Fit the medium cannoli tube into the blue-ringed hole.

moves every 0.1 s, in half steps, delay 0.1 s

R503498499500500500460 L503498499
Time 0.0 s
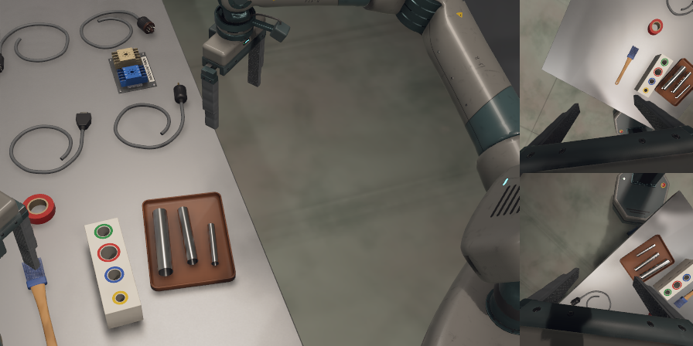C550 R497754508500600500446500416128e581698520 L416741392500600500555500584128e450686314

R498506484502504501460
R490518461504512502460
R479534431507520505460
R470544410508526506462
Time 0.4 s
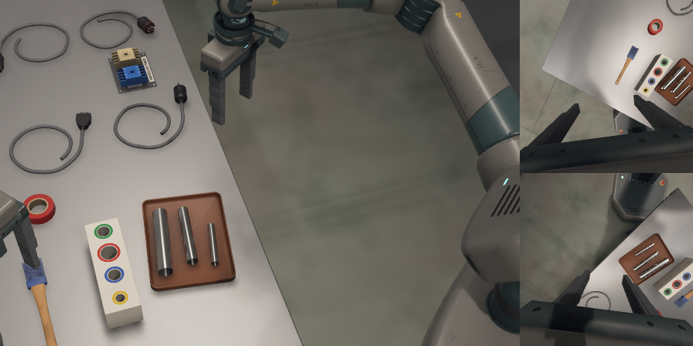C550 R496756505500600501443501418061e580698520 L416741392500600500554500584128e450686314

R467550396508530508500
R465552390508532508500
R467552387508532508500e428502466
R466554389510534508500
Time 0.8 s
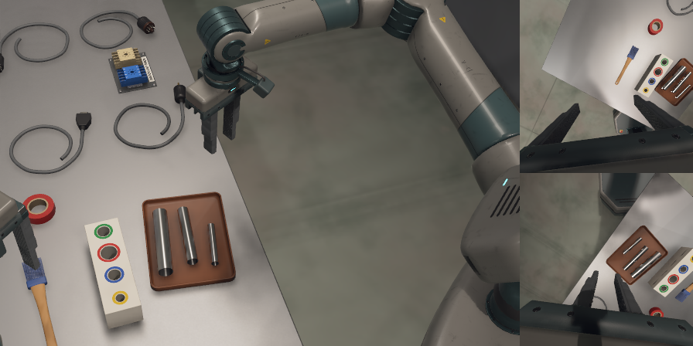C550 R490764489497600507430502429038e573700517 L416741392500600500554500584128e450686315

R466556389510534508500
R467560391510536508500
R469566396510538508500
R471570404511540509500
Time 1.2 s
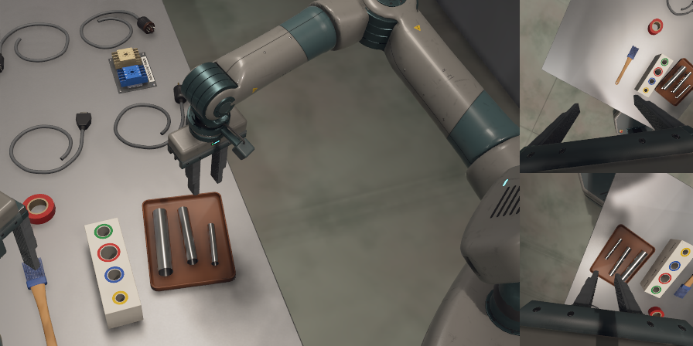C550 R485774471495599513417503444038e560700511 L416741392500600500554500584128e450686315

R474576416511542511500
R479582431511542511500
R487578452511540511500
R494568472510532508500
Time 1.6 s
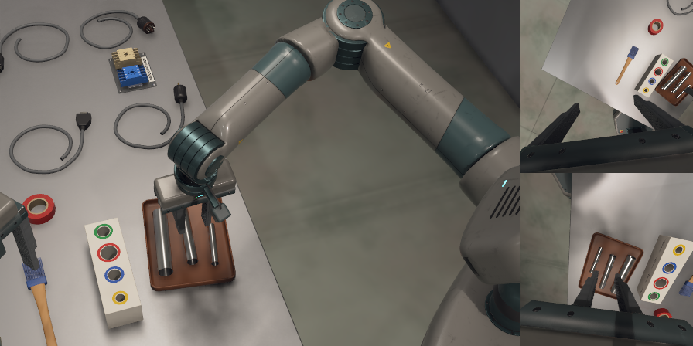C550 R480786458494598521406502465038e547704502 L416741392500600500554500584128e450686315

R499546487507522505500
R502524494503512503500
R503508499
hold
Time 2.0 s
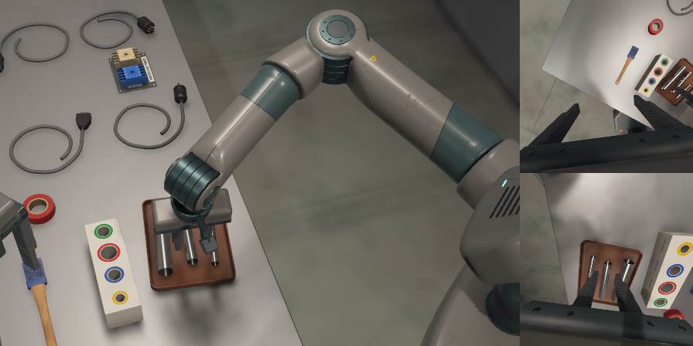C550 R479794455494597526403500477038e541709498 L416741392500600500554500584128e450686315

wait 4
R504498502
R506496502
hold
hold
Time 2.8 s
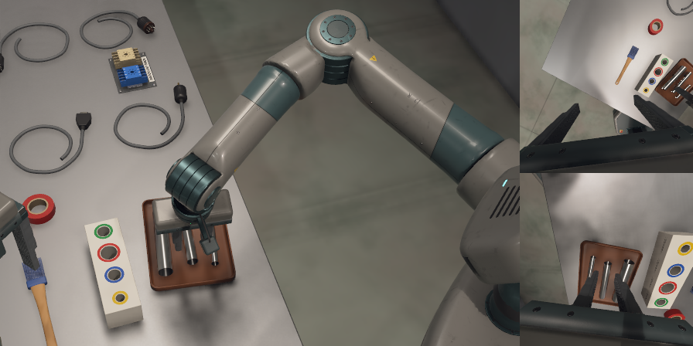C550 R479794455494597525403500477038e541709498 L416741392500600500554500584128e450686315

hold
R502502501e497498497
R502518501
R500538500
R500552500498498499500
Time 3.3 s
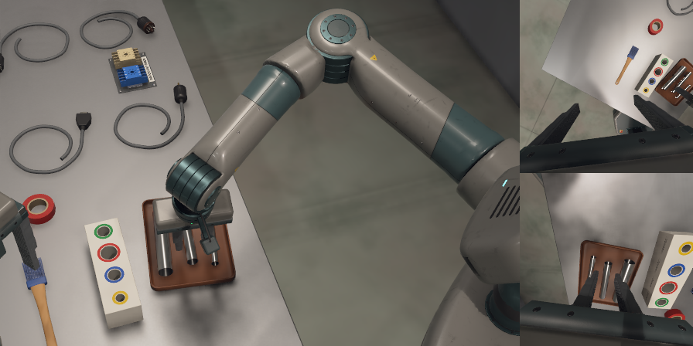C550 R480795456494596526403500477038e541709498 L416741392500600500554500584128e450686315

R502554501
R502546501
R502532501
hold
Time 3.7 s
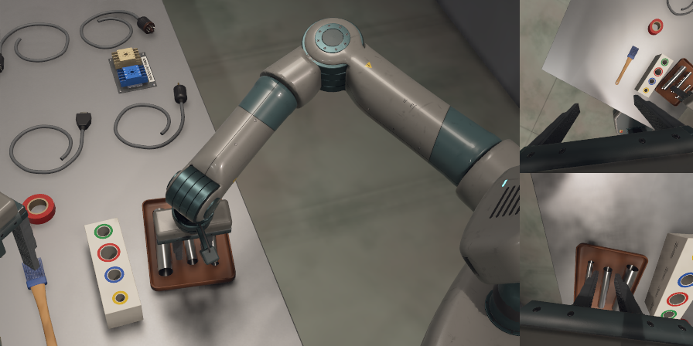C550 R479803456494597525403501476038e540714498 L416741392500600500554500584128e450686315

hold
hold
hold
R504500500500500500462
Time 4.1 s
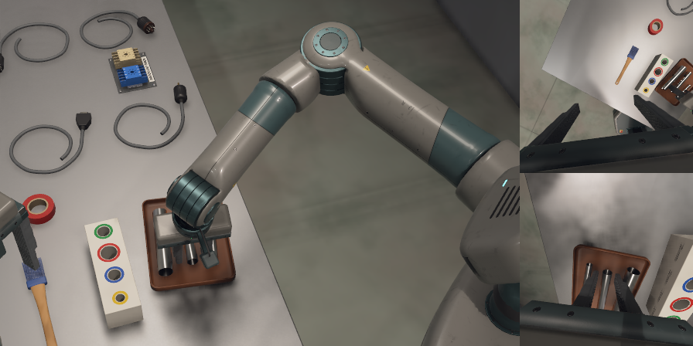C550 R479805456494597525403500476038e540715498 L416741392500600500554500584128e450686315

hold
hold
R502498501
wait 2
R502486501
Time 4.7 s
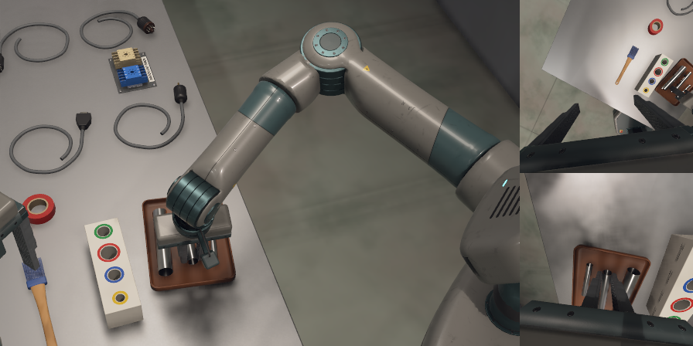C550 R479805456494597525403500476021e540715498 L416741392500600500554500584128e450686315

R503468499
R503440499497500501500
R502416496494502500500
R495400491482506497500
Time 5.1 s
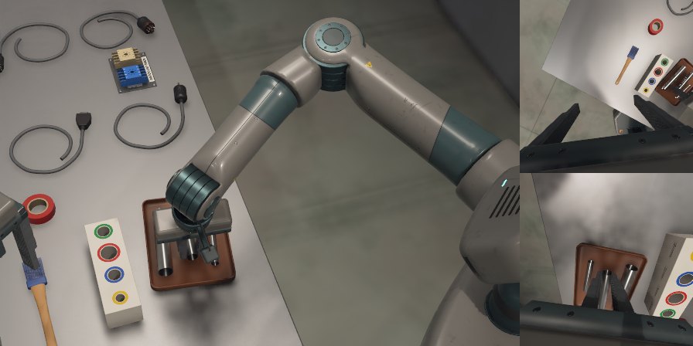C550 R479800456494597524403500476021e540713498 L416741392500600500554500584128e450686315

R485396485471510492500
R475406477463512491500
R465416468458514491500
R460430460457516493500
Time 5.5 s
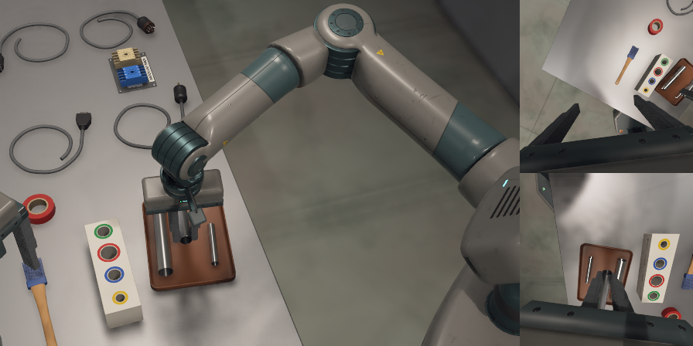C550 R476784453499600509402501481021e543707500 L416741392500600500554500584128e450686315

R456440456455518494500
R453448452456518497500
R449454451456520497500
R449458451456518497500e482528486
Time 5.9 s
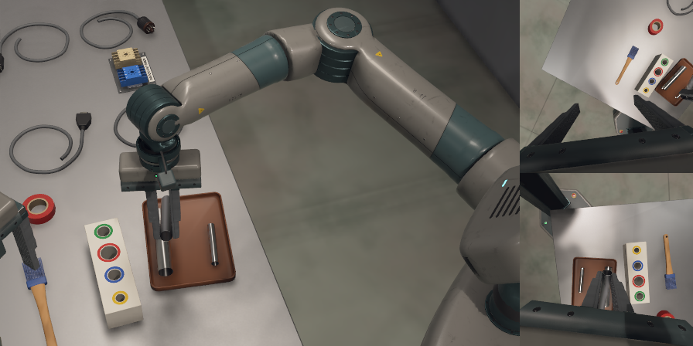C550 R469775446502599485400501491021e542709499 L416741392500600500554500584128e450686315

R448462453455520499500e478528485
R448462457456518501500e483534489
R450466458456518501500e485540489
R451466461455518503500
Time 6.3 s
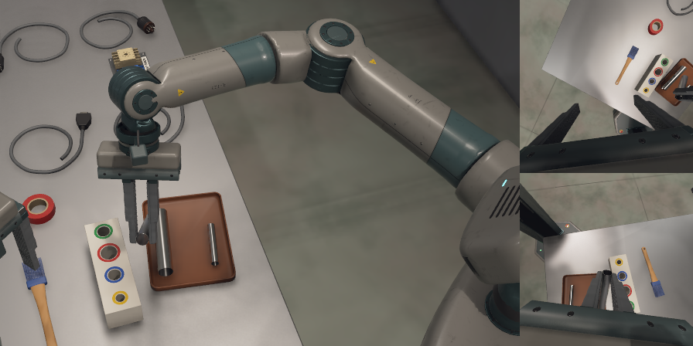C550 R460769438500592461400501501021e539713497 L416741392500600500554500584128e450686314

R452470463455520503500
R455474466455520505500
R457478467456520506500
R463480474456518508500
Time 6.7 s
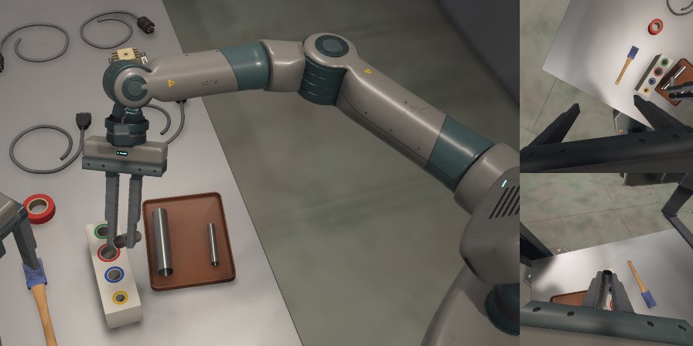C550 R452764432494580440401501511021e538720496 L416741392500600500554500584128e450686314

R467482480456518508500
R473484491455520510500
R479484498457520510500
R488488504464516509500
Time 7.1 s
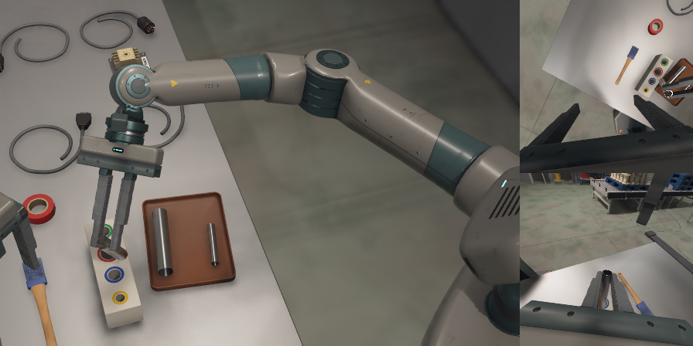C550 R446762429484563424402501522021e540730498 L416741392500600500554500584128e450686314

R492490508471514508500
R498494506481508505500
hold
hold
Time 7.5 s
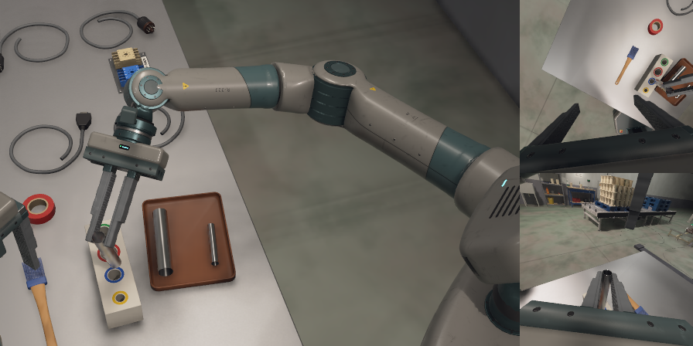C550 R444761430476549417404501528021e544739501 L416741392500600500554500584128e450686314

hold
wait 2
R503512499499500502500
R503524497
R505534498
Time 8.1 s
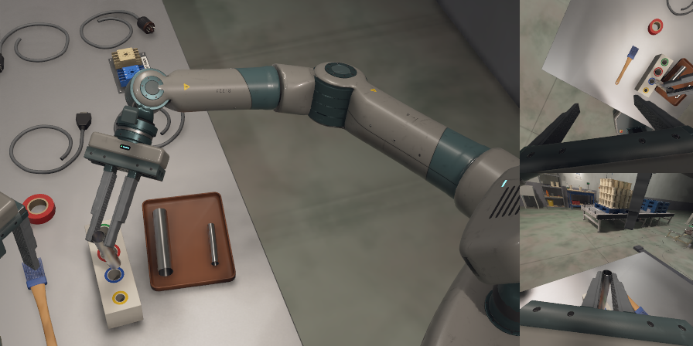C550 R444761430475548416404501529021e545740501 L416741392500600500554500584128e450686314

R504532500
R503526499
R502518496
R502508496497500503500
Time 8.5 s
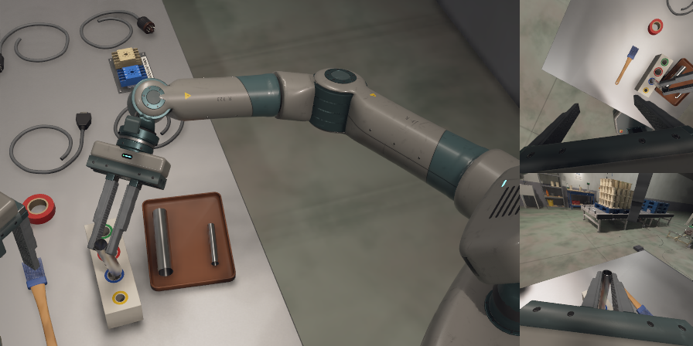C550 R445767430475548416404500529021e545744501 L416741392500600500554500584128e450686314

R504504502492500503500
R508500512481500505500
R510500523471500508500
R512502529466500510500
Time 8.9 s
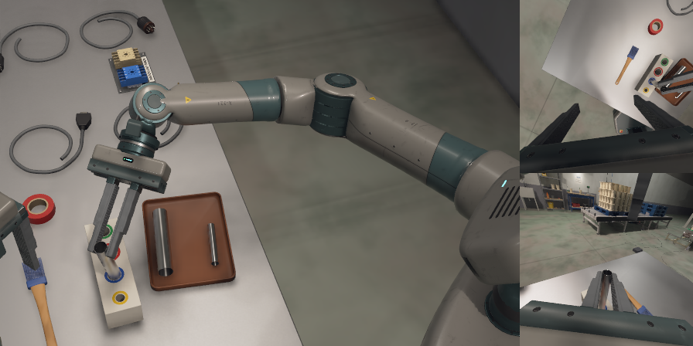C550 R444768430474544414404500529021e546747501 L416741392500600500554500584128e450686314

R512504529466500510500
R511504522
hold
R505498504495500502500
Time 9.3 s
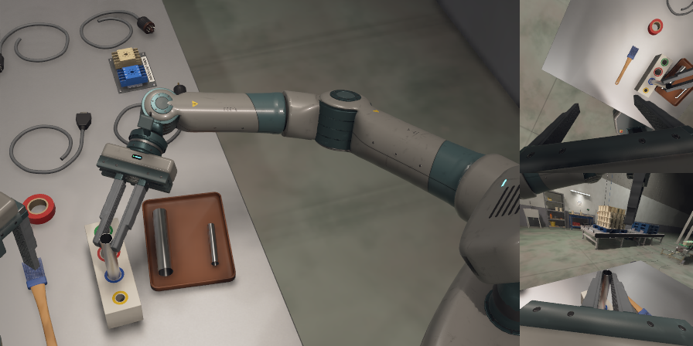C550 R446769435472527408404500529021e550757501 L416741392500600500554500584128e450686314

hold
hold
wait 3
R503496497
hold
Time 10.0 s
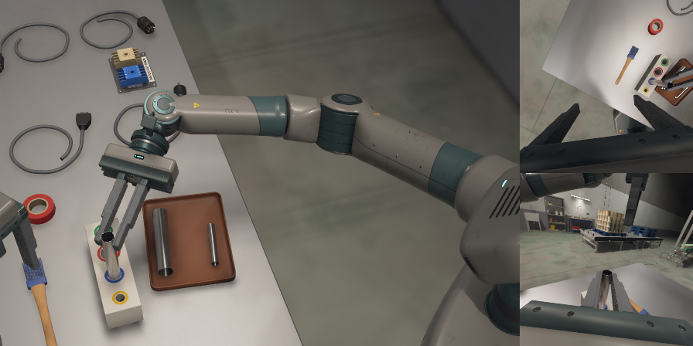C550 R446769435472525407404500529021e550758501 L416741392500600500554500584128e450686314

hold
hold
R503508499
R503522499
R503534499
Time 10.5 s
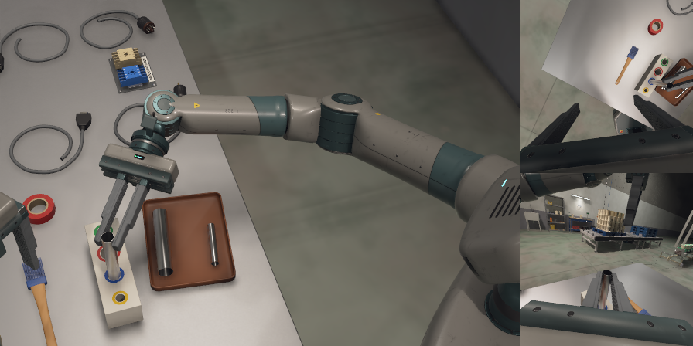C550 R446769435472525407404499529021e550758501 L416741392500600500554500584128e450686315

R504540500
R504538500
R503532499
R503522497
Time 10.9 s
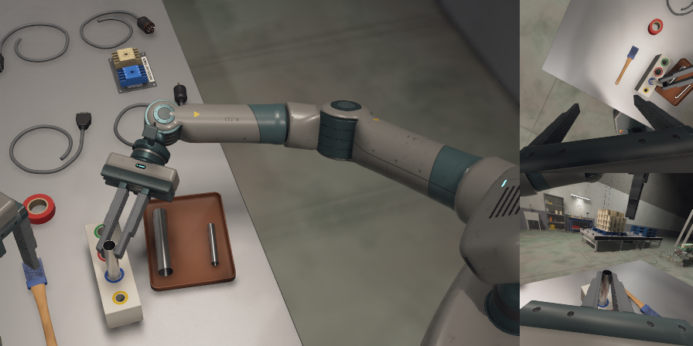C550 R446776435472525407404499529021e551761500 L416741392500600500554500584128e450686314

R503514497
hold
hold
hold
R503502499501500498531
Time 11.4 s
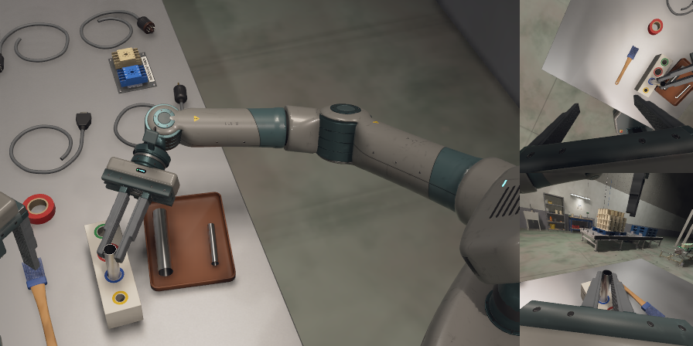C550 R446778435472525407404499529021e551763499 L416741392500600500554500584128e450686314

hold
R503500499
hold
R506494507
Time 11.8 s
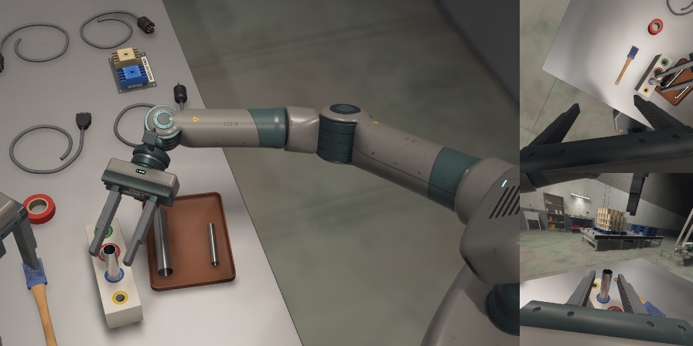C550 R446778435472526407404500529052e550763499 L416741392500600500554500584128e450686314

R509486521
R514472540e504478512
R521458560e509470521
R525440575e513460527
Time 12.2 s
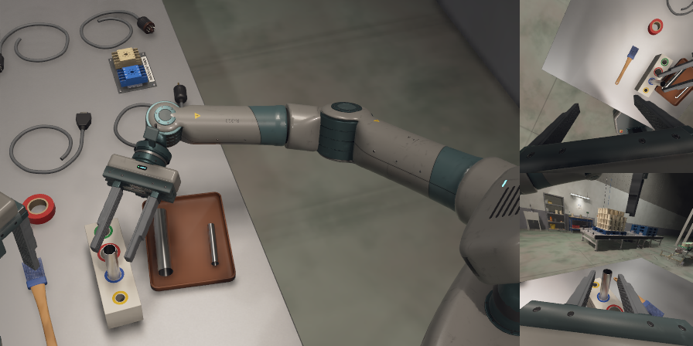C550 R447777437472526407404500529052e551762500 L416741392500600500554500584128e450686314

R529424583e514454529
R526418578e509452525
R523420566e505456519
R516438545e499462513
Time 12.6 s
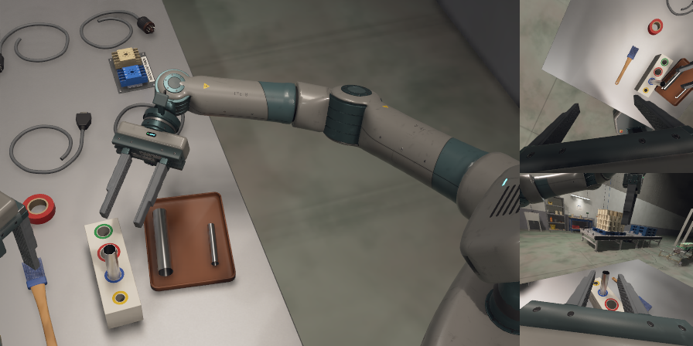C550 R450767450472526408404500529052e555755505 L416741392500600500554500584128e450686314

R511460526
hold
hold
hold
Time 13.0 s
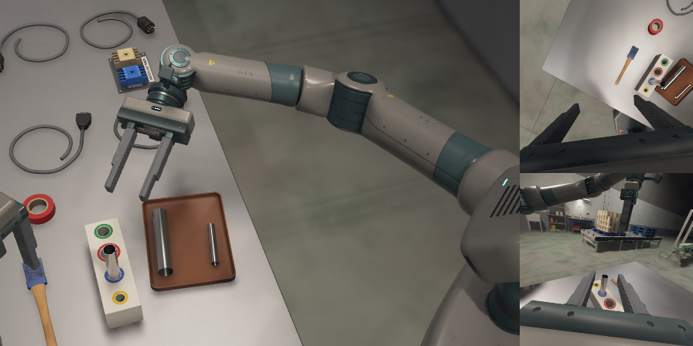C550 R452759456472526408404500529052e556750508 L416741392500600500554500584128e450686314

R503498499
hold
hold
hold
R503500499
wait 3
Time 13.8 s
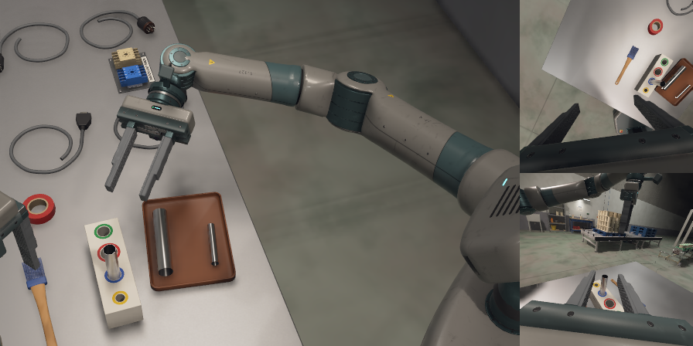C550 R452759456472526407404500529052e556750508 L416741392500600500554500584128e450686314

hold
hold
hold
hold
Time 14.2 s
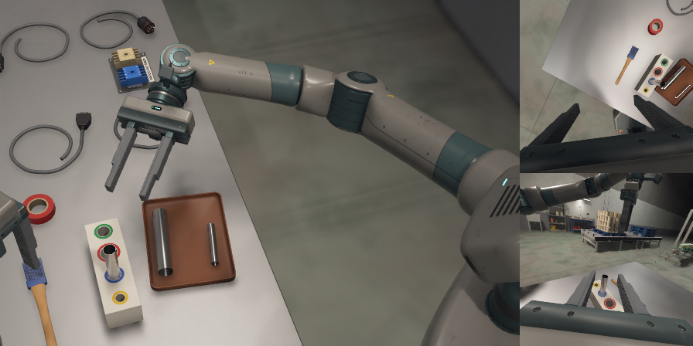C550 R452759456472526407404500529052e556750508 L416741392500600500554500584128e450686314

hold
hold
hold
hold
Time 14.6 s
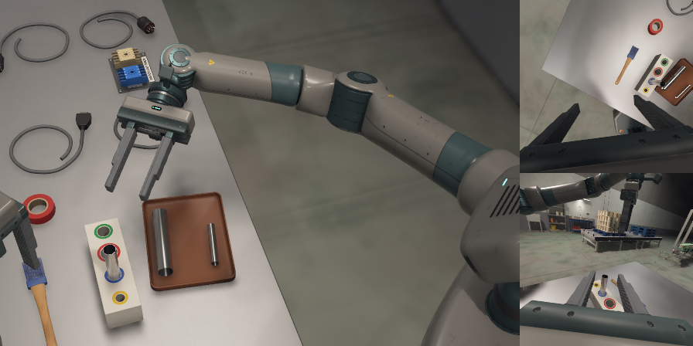C550 R452759456472526407404500529052e556750508 L416741392500600500554500584128e450686314

done
